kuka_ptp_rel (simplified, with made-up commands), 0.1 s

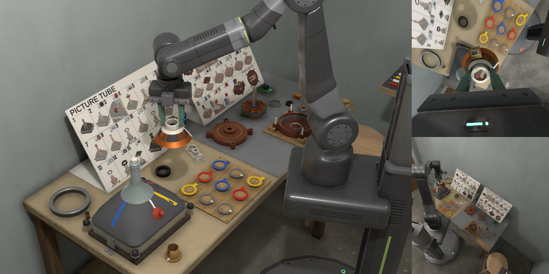R joints -21 25 86 0 70 108, 505 100 320, -2 0 -100, -100 -5 2, 41. Torso joints 493. Base. Camera 152 1361 1198, 16 -80 -58, -98 -20 0

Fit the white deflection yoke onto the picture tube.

PTP_REL {A1 -1.41, A2 2.60, A3 -4.02, A4 0.07, A5 1.47, A6 8.64}
GRIP(32.3)
